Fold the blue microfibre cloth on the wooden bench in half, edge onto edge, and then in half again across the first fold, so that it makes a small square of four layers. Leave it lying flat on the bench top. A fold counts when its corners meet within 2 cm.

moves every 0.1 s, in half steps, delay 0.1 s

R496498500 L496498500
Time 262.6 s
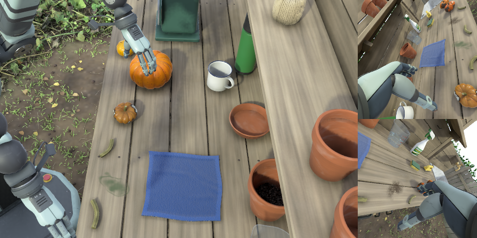C551 R445715343500600501571501429081t513490603i518589604m503590605r489590602e364646353 L481701462499600500430500571081t513510603i518411604m503410605r489410602e423621450

Lm500501500
Li498500500m500516499r500509501
Li497500500m500537488r500536496
Li496500500m501547468r502554473
Li497500500m502535463r502543457
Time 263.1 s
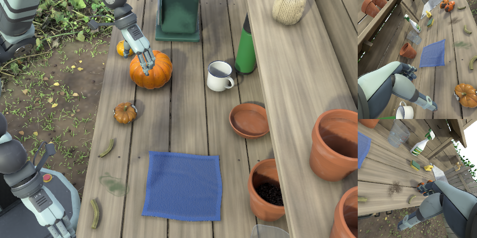C551 R445715343500600501571501429081t513490603i518589604m503590605r489590602e364646353 L481701462499600500430500571068t513510603i515411604m504448592r489447596e423621450

Lm501515473r502520462
hold
Lm500501494
Lr500499496
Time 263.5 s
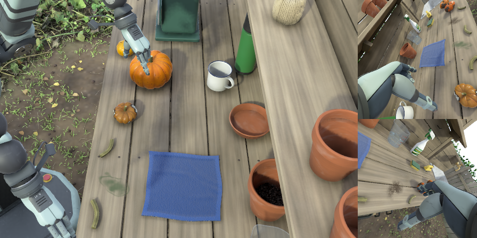C551 R445715343500600501571501429081t513490603i518589604m503590605r489590602e364646353 L481701462499600500430500571061t513511603i513411604m505463565r491467559e423621450

L517508485t500497501i500503501
L549524465499502498500t500493501i500507501
L570536453t500490501i500510501
L575540450499502498500t500489500i500510500
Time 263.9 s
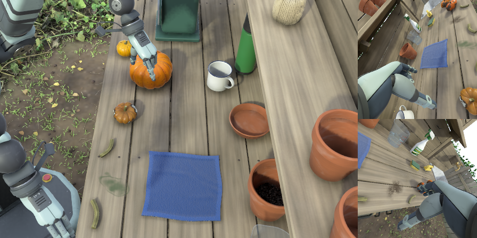C551 R445715343500600501571501429081t513490603i518589604m503590605r489590602e364646353 L491706456500600500430500572050t513504605i513419605m505464563r491466556e430625449

L572540449499504498500t500489500i500510500
L568540449t500490500i500506500
L567540452t500495500i500506500
R496498500 L567542452498502497500i500502500e549554488
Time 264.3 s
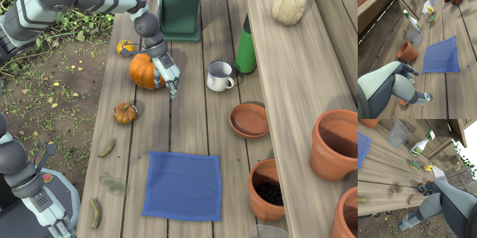C551 R445715343500600501571501429081t513490603i518589604m503590605r489590602e363646353 L507716444500600499432500573034t513492605i513428605m505464563r491466556e441634447

L567546452t500490500i500511500m500500498r500500498
L565550453t499500500i500502500m501500500r500501500
L563548454501500497500t500498500i500504500
L559548459t500503500i499497500m500500501r500500501
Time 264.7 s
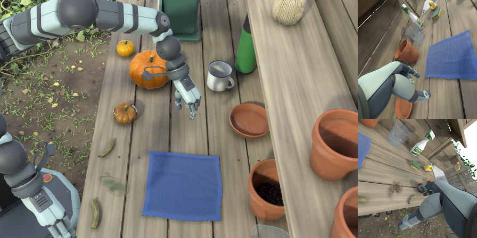C551 R445716343500600501571501429081t513490603i518589604m503590605r489590602e364646353 L522727433500600499433501574028t512489605i513434605m506464562r491467555e451647446

L554548462t500501500
L549546465
L547548466
L545550467
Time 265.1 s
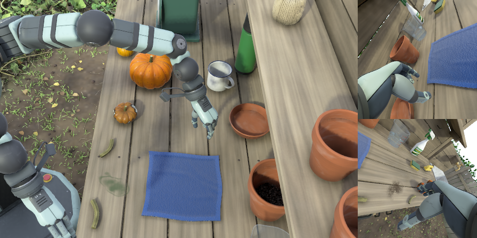C551 R445715343500600501571501429081t513490603i518589604m503590605r489590602e363646353 L535738425501600499432501574029t512490605i512432605m505464563r491466556e459662448

L542550469
L537548469500502500500
L528538477
L514514492500500496500
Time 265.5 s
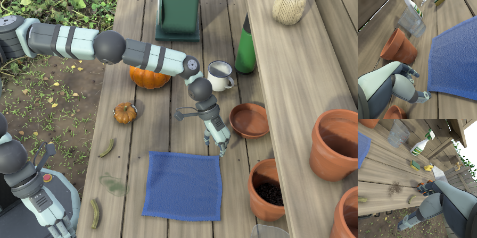C551 R445716343500600501571501429081t513490603i518589604m503590605r489590602e363646353 L544749418500600499433500574029t512490605i512432605m505464563r491466556e465683456

L502498499
L492492498499500498500
hold
L493502500
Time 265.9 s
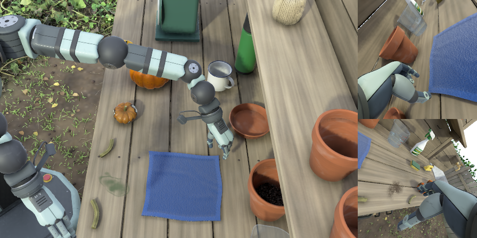C551 R445715343500600501571501429081t513490603i518589604m503590605r489590602e363645353 L545749418501600499432502574029t512490605i512432605m505464563r491466556e465685457

L496518500
L497532502
L496534500
L494528501
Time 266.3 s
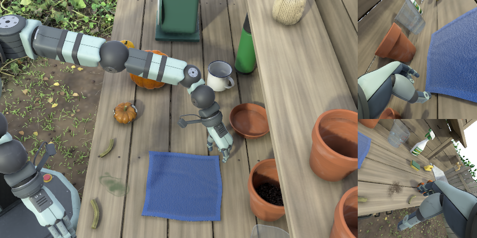C551 R445715343500600501571501429081t513490603i518589604m503590605r489590602e363646353 L545756418501600498432502574029t512490605i512432605m505464563r491466556e465692459

L494520501
L491514501
L491512501
L491510501
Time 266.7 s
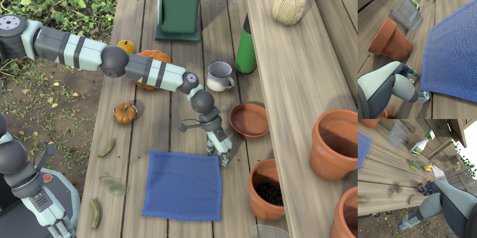C551 R445715343500600501571501429081t513490603i518589604m503590605r489590602e363646353 L545760418501600498433502574030t512491605i512432605m505464563r491466556e464697459

L492508502
hold
Lt501500500
hold
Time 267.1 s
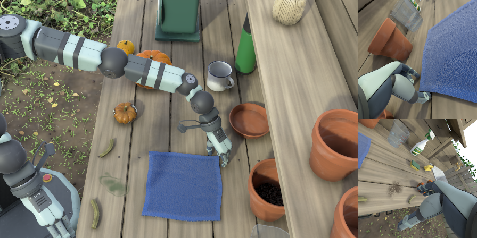C551 R445715343500600501571501429081t513490603i518589604m503590605r489590602e364646353 L545760418501600499433502574030t512490604i512432605m505464563r491466556e464697459

hold
L494504501t501500500
Lt501497500i500502500e501494497
L494502501t501495500i500505500
hold
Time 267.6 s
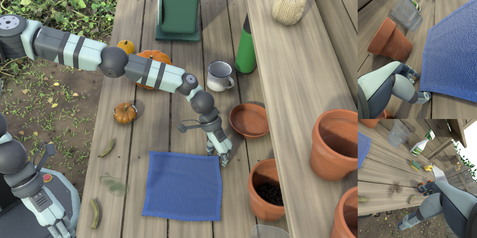C551 R445715343500600501571501429081t513490603i518589604m503590605r489590602e364646353 L545760418501600499433501574028t512490604i512434605m505464563r491466556e465696459

Lt500495500i500505500
Lt500495500i500505500
Lt500495500i500505500
Lt500495500i500505500
Lt500495500i500506500
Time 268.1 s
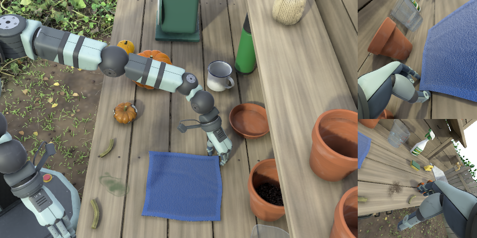C551 R445715343500600501571501429081t513490603i518589604m503590605r489590602e364646353 L545760418501600499433502574024t512488604i512440605m505464563r491466556e465696459

Lt500495500i500506500
Lt500494500i500506500
Li501506500
Lt500494500i501507500
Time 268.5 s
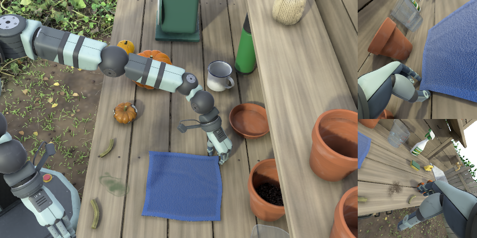C551 R445715343500600501571501429081t513490603i518589604m503590605r489590602e364646353 L545760418501600499433502574019t512486605i513446606m505464563r491466556e465696459

Lt500493500i501507500
Li501507500
Lt500493500i501508499
Lt500493499i501509498
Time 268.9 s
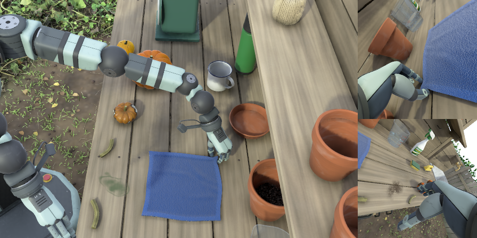C551 R445715343500600501571501429081t513490603i518589604m503590605r489590602e364646353 L546759418501600498433502574012t512482605i513452607m505464563r491466556e465696459

Lt500492500i501508498
Lt501492499
Lt500492499
Lt500492499
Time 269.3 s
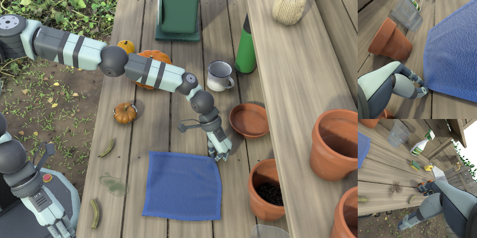C551 R445715343500600501571501429081t513490603i518589604m503590605r489590602e364646353 L545759418501600499433502574003t512477605i515461604m505464563r491466556e465696459

Lt500493500
Lt500493500
Lt500492500
Lt500491499
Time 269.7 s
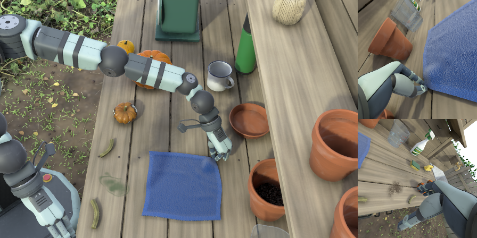C551 R445715343500600501571501429081t513490603i518589604m503590605r489590602e364646353 L545759418501600499433502574000t512473605i515461604m505464563r491466556e465695459

Lt500490499
Lt501490499i500499500
Lt501490498
Li500501500
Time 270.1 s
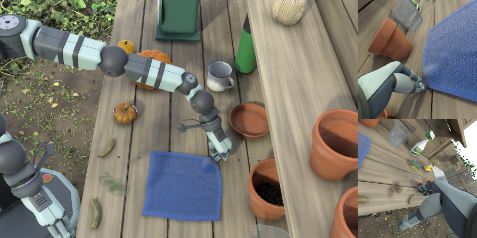C551 R445715343500600501571501429081t513490603i518589604m503590605r489590602e364646353 L545759418501600499433502574000t512468606i514459605m505464563r491466556e465695459

Lt501487495i501508497m500500498r500500498
Lt502483493i502513494m500500497
L492498498i502514494r500500497
L484474493i502514494m500500497e502442480
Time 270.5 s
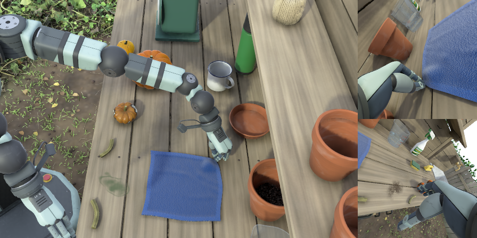C551 R445715343500600501571501429081t513490603i518589604m503590605r489590602e364646353 L545759418501600498433502574000t511464605i516459605m505464560r491466554e465695459

L477450484m500500497r500500498
L467440475t505483494i501514493r500500498
L460450470t506484495i501512494m500500497r500500498
L456466463r500500498
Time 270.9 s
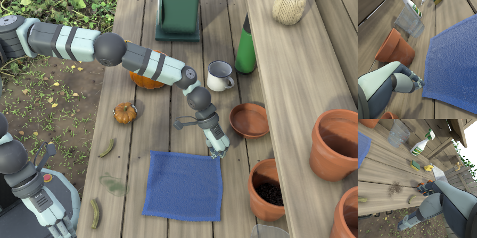C551 R445715343500600501571501429081t513490603i518589604m503590605r489590602e363645353 L540749413502600498433502574000t507461604i515463603m505463557r491466551e462674450

L461480465m500500497r500500498
L477490481t506502501i499495502m500500499r500499499
Lm500500502r500500502
Lm500501504r500500504
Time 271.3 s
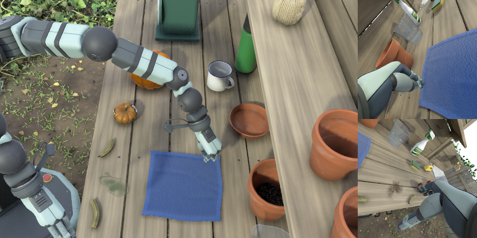C551 R445715343500600501571501429081t513490603i518589604m503590605r489590602e364645353 L535747408501600499433502574000t507463604i515460605m505463556r491466550e459668445

L496498500t506498500i500501500m500500505
Lt505498499i500501500m500500503
Lt505500500i500498501r500500501
L495496499t504501500i500497501m500500501r500500501
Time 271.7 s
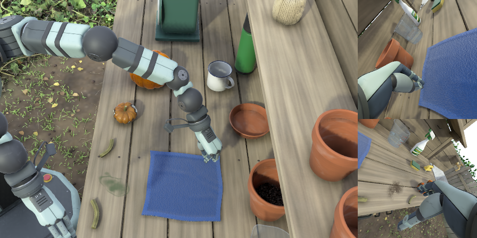C551 R445715343500600501571501429081t513490603i518589604m503590605r489590602e363645353 L535747408501600499433502574000t507463604i515460605m505463561r491466553e459668445

L492496498t504500500m500500501r500500502
Li500499501m500500501
Lt504498500i501500500
L496496500t504496499i501502499m500500499r500500499
Lm500500498r500500497
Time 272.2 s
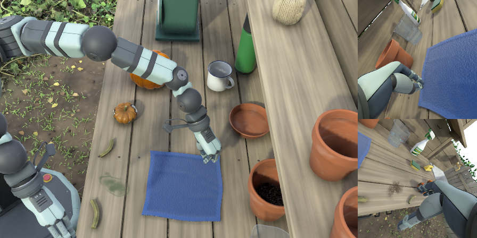C551 R445715343500600501571501429081t513490603i518589604m503590605r489590602e363645353 L534746408501600499433502574000t508463604i516460605m505463561r491466555e459667445

L498498501t504498499i500501500m500500498r500500498
L509500511t503506501i499494502
L520502523500502500500t503519502i498481503m500500501r500500502
L524506530t503527501i499470502m500500503
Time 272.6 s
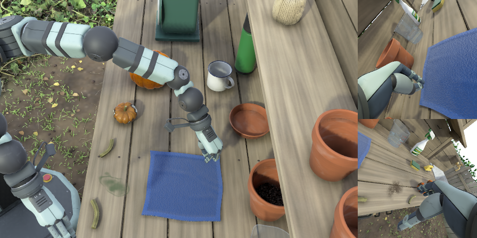C551 R445715343500600501571501429081t513490603i518589604m503590605r489590602e364645353 L537747410501600499433502574000t510469604i515454606m505463560r491466553e461670447

L525510532500502500500t502523500i499476500r500500502
L521512525i498482498
L516514519t501505499i499492497
L511518515i499498498
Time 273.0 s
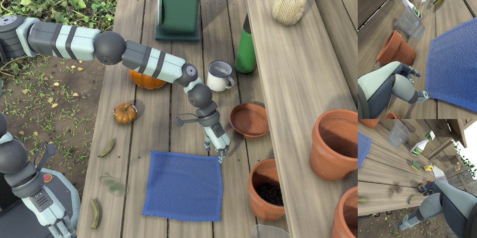C551 R445715343500600501571501429081t513490603i518589604m503590605r489590602e363645353 L543750415501600499434501575032t512490604i514429606m505463563r491466555e464680455

L506520510i500501499
L500512507t501500501i499502500
L495502503
hold
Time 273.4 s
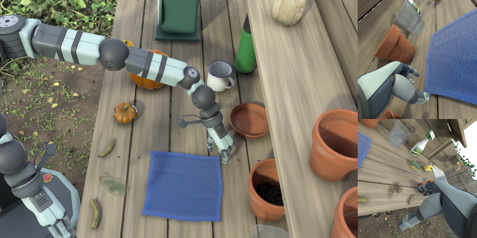C551 R445715343500600501571501429081t513490603i518589604m503590605r489590602e363645353 L545753417501600499434502575031t512491605i513431606m505463563r491466555e465688457

Lt500499500
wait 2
L492498502
L490498503
hold
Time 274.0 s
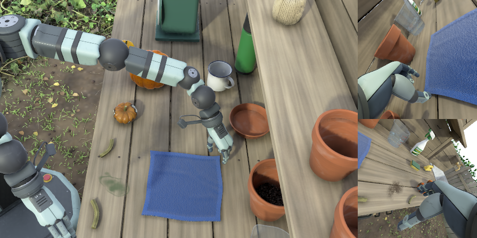C551 R445715343500600501571501429081t513490603i518589604m503590605r489590602e363645353 L545753417501600499434502575030t513490605i513431606m505463563r491466555e465687457

hold
hold
L487508501
L483522503
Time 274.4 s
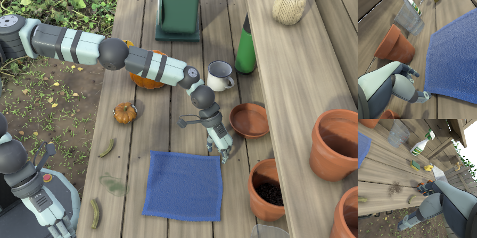C551 R445715343500600501571501429081t513490603i518589604m503590605r489590602e363645353 L545754417501600499434502575030t512490605i513431606m505463563r491466555e465686457

L485522502
L491516501
L494512501
L494512501
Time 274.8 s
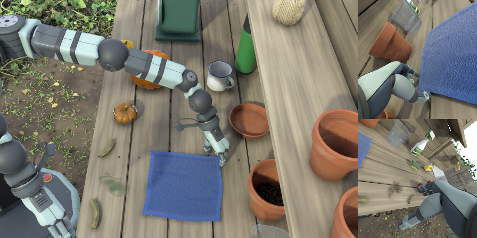C551 R445715343500600501571501429081t513490603i518589604m503590605r489590602e363645353 L543759417501600499434502575030t512490605i513431606m505463563r491466555e465688456

hold
L492502502
hold
hold
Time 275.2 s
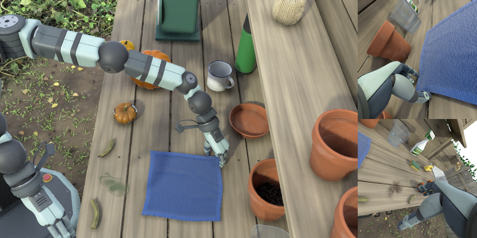C551 R445715343500600501571501429081t513490603i518589604m503590605r489590602e364645353 L543759418501600498434502575030t512490605i512431606m505463563r491466555e465689457

Lt500497500i500503500
Lt500495500i500505500
hold
Li500505500
Lt500496500i500505500
Lt500496500i500506500
Lt500495500i500507500
Lt500495500i500507500
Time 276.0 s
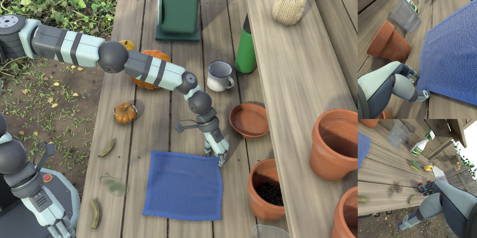C551 R445715343500600501571501429081t513490603i518589604m503590605r489590602e364646353 L543759417501600498434502575023t512486605i512437606m505463562r491466555e465689457

Lt500495500i500507500
Lt500495500i501508500
Lt500494500i501508500
Lt500494499i501508499
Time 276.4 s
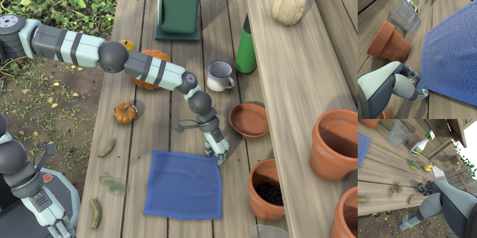C551 R445715343500600501571501429081t513490603i518589604m503590605r489590602e364645353 L543759417501600498434502575015t512481605i512444606m505463562r491466555e465689457

Lt500494499i501509499
Lt500495500
Li501506500
Lt500496500i501505500
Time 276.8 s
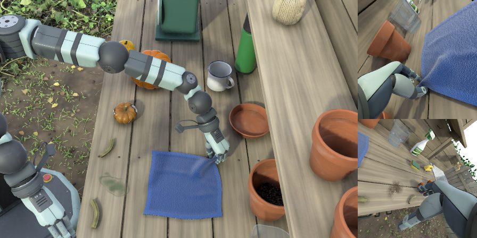C551 R445715343500600501571501429081t513490603i518589604m503590605r489590602e364645353 L543759417501600498434502575005t513475605i513452606m505463563r491466555e465689457

Lt500494500i501506499
Lt500494500i501507499
Lt500494500i501506498
Lt500492499i500502499
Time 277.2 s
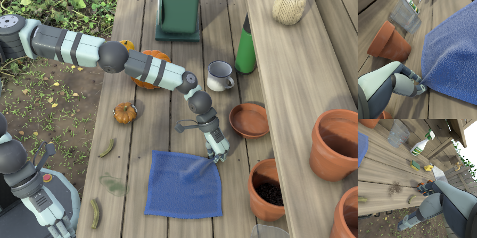C551 R445715343500600501571501429081t513490603i518589604m503590605r489590602e364645353 L543759417501600498434502575000t513472605i514456606m505463563r491466555e465689457

Lt500494498i500505498
Lt501488496i502511496m500500498r500500499
Lt502483494i503516494m500500497r500500497
Lt502481493i503517493
Lm500500497
Lr500500498
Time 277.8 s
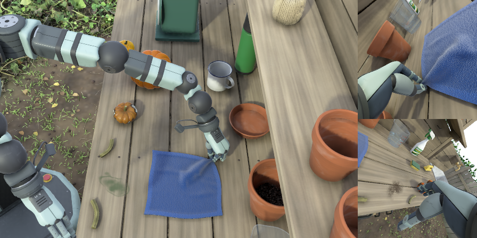C551 R445715343500600501571501429081t513490603i518589604m503590605r489590602e364645353 L543759417501600498434502575000t513471605i514458605m505463559r491466552e465689457

Lm500500497r500500498
Lr500500498
Lm500500497r500500498
L490490499r500499498
L486464492m500500498r500499498
L478444483m500500498r500499498
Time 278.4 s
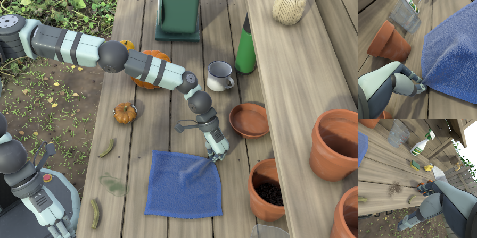C551 R445716343500600501571501429081t513490603i518589604m503590605r489590602e364646353 L543758417501600499434501575000t513471605i514458605m505463555r491465549e464684455

L467444475m500499498r500499498
L458454467
L455468462r500499499
L466482469
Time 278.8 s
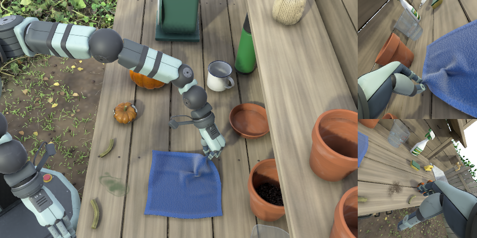C551 R445715343500600501571501429081t513490603i518589604m503590605r489590602e363645353 L536747411501600499434502575000t513471605i514458605m505462553r491464547e460668446

L484492484
hold
L497498502
hold
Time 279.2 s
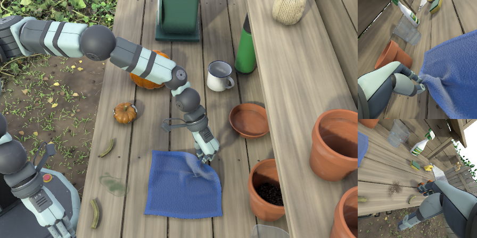C551 R445715343500600501571501429081t513490603i518589604m503590605r489590602e364645353 L533746408501600499434502575000t513471605i514458605m505462553r491464547e459666444

hold
hold
L476498479500506500500
L457500462500514500500
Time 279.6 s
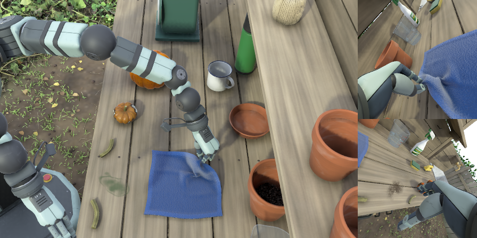C551 R445715343500600501571501429081t513490603i518589604m503590605r489590602e363645353 L533746407501600499434501575000t513471605i514458605m505462553r491464547e458665443

L453504463499524498500
L457508470500532500500
L464508477500536500500
L466508485500536500500
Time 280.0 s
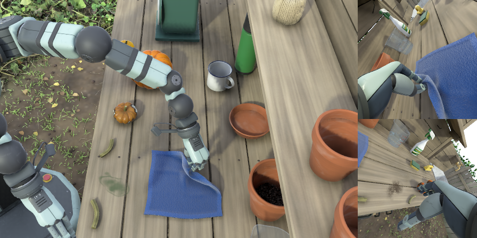C551 R445715343500600501571501429081t513490603i518589604m503590605r489590602e364645353 L523748399501600499451502587000t513471605i514458605m505462553r491464547e457666441

L467508491500536500500
L471506494500536500500
L471506498500534500500
L471504498500534500500
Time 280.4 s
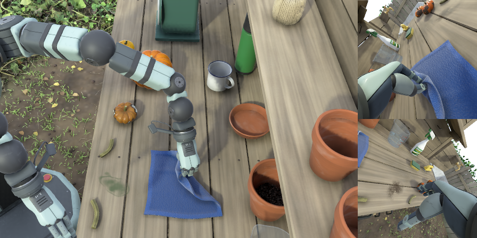C551 R445715343500600501571501429081t513490603i518589604m503590605r489590602e364645353 L517750398501600498476502597000t514471605i514458605m505462553r491464547e459670443

L473502502500536500500
L474502503500536500500
L474502506501536502500
L472502507501536502500
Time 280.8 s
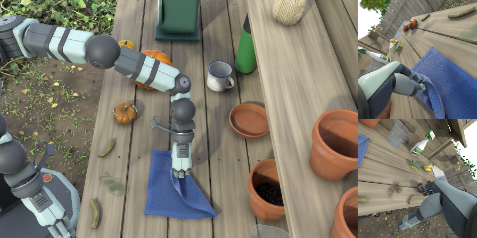C551 R445715343500600501571501429081t513490603i518589604m503590605r489590602e364645353 L512751398500600498504502600000t514471605i514458605m505462553r491464547e462678447

L474500511500534500500
L474498511500534500500e510550529
L473496513500536500500e506544526
L474496515500536500500
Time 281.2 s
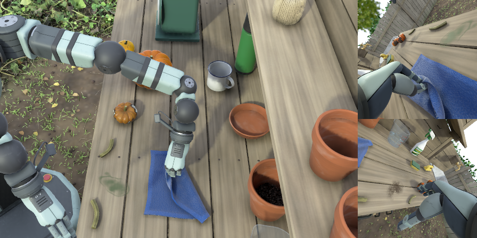C551 R445716343500600501571501429081t513490603i518589604m503590605r489590602e363646353 L508751400500600499530501595000t514471605i514458605m505462553r491464547e464688453

L473496518500534500500
L470494520500536500500
L466490522500536500500
L462488527501536502500
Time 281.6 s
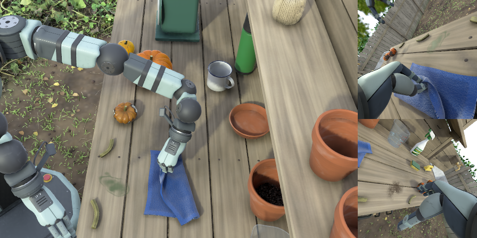C551 R445715343500600501571501429081t513490603i518589604m503590605r489590602e363646353 L504750404499600498555502583000t515471605i514458605m505462553r491464547e465689456

L456484532501536502500
L455482533500532500500e499470505
L469486523500520500500e499472503
L484494509e501492502
